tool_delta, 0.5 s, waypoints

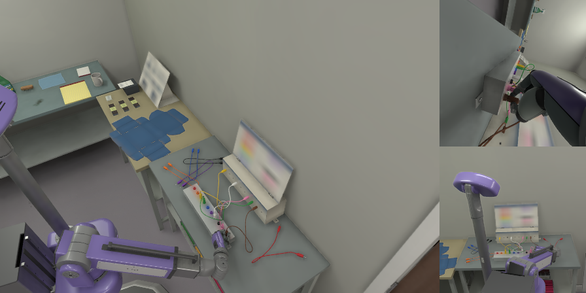R -1 1333 739, 59 43 68, -72 -8 69, 0, tips 6 45 118, 15 69 123, 6 33 70, -7 29 64, -17 31 55. Base. Camera 1392, -2 70 71, 100 3 0

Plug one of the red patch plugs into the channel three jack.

R500500497500500500510t507483503i500502500m500502514r499501510l500501513 B500500500
